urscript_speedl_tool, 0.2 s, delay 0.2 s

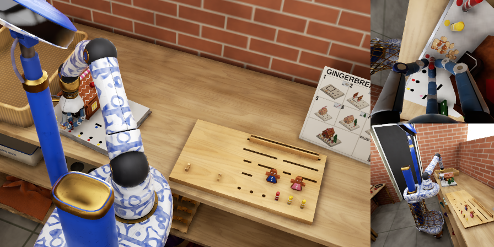R -390 1358 1302, -8 100 -3, 48 6 88, 11, tips 0 -17 146, 13 7 147, -8 4 146. Base. Camera 2216, 2 72 70, 100 -3 0

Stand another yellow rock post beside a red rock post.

speedl(in_tool([0.000, 0.000, 0.000, 0.00, 0.00, 0.00]), a=5)
rq_move(216)
set_thumb([0.000, 0.011, 0.000])
set_index([0.000, 0.000, 0.000])
set_middle([0.000, 0.000, 0.000])
set_base([0.000, 0.000, 0.00])
